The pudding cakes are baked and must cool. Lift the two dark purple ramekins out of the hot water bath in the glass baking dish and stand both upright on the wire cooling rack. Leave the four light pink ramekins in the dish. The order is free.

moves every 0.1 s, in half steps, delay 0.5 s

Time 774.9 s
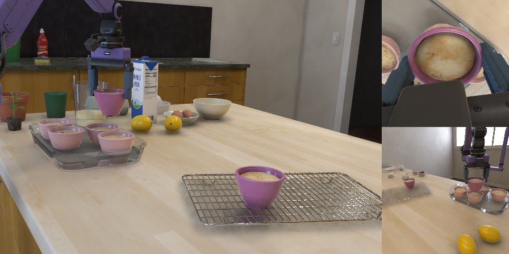C513 R450550544500600500598500479089e426465487

R581500430
R579500431
R578498429
R578498429
R580498428
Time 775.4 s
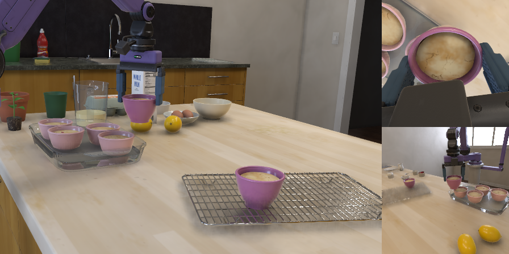C513 R472550524500600500598500479089e437464475

R579498431
R579500431
R579500431
R578504429
R577512431
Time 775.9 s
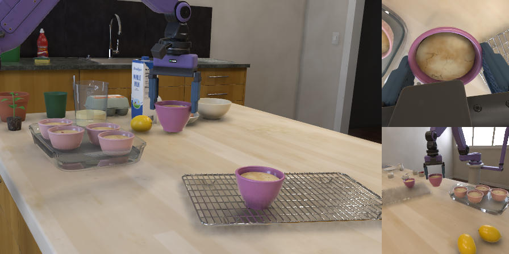C513 R494550505500600500598500479089e448466465

R574530435
R564548443
R541560462
R521562482
R508550497e513530495
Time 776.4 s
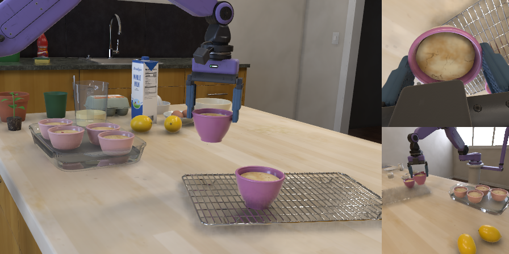C513 R517551485500600500598500479089e460472456

R502532499
R501514502
hold
R498498501
hold
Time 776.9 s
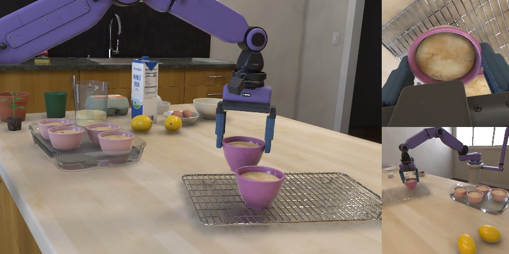C513 R531564472500600500598500479089e471485451

hold
R500500500
R500504500
R500506500
R500508500
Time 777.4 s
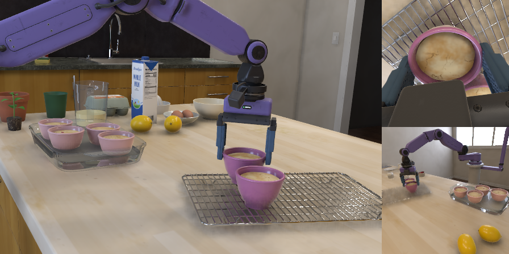C513 R531569472500600500598500479089e472488450

R500508500
hold
hold
R500498500
hold
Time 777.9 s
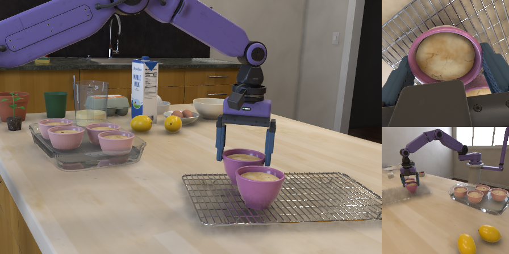C513 R531570472500600500598500479089e472488450

hold
hold
R500500500500500500510
hold
hold
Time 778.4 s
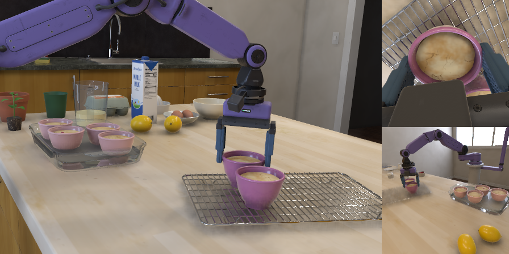C513 R531570472500600500598500479089e472489451

hold
R500496500
R500488500
R500476500
R500462500
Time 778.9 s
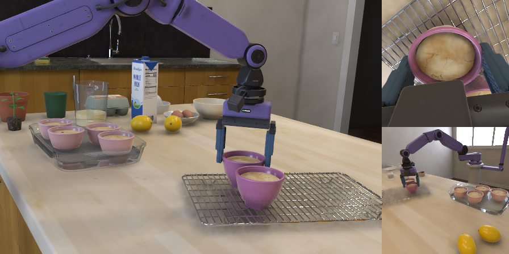C513 R531570472500600500598500479089e472489451

R500448500
R500432500
R500426500
R500430500
R500442500
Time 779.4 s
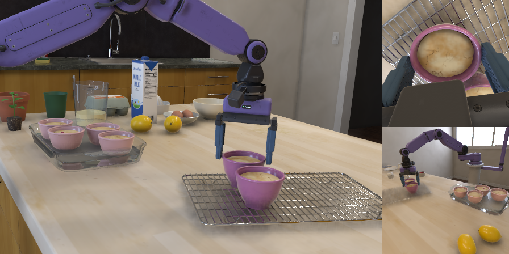C513 R531568472500600500598500479094e472487450

R500460500
R500476500
hold
R500498500
hold
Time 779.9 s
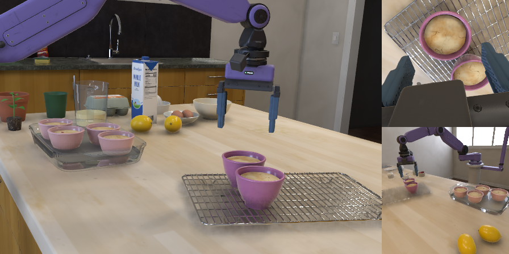C513 R531550472500600500598500479094e469481450

hold
hold
hold
hold
hold
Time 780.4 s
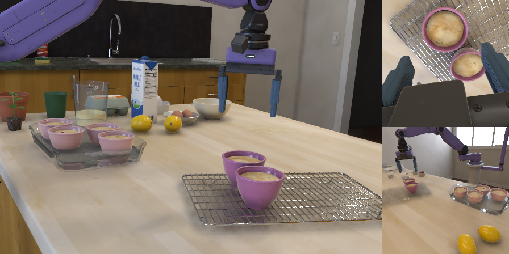C513 R531543472500600500598500479094e468480450

hold
hold
hold
hold
hold
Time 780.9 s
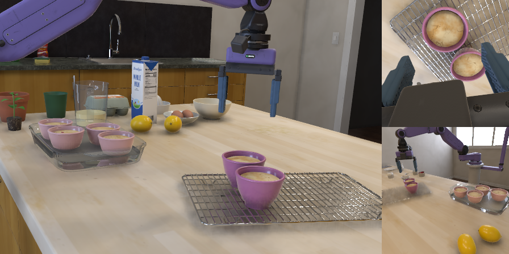C513 R531543472500600500598500479094e468480450

hold
hold
hold
hold
hold
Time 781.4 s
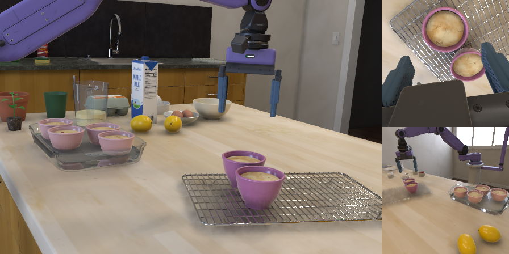C513 R531543472500600500598500479094e468480450

hold
hold
hold
hold
hold
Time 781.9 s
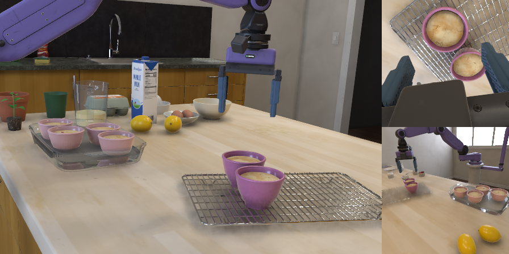C513 R531543472500600500598500479094e468480450

done
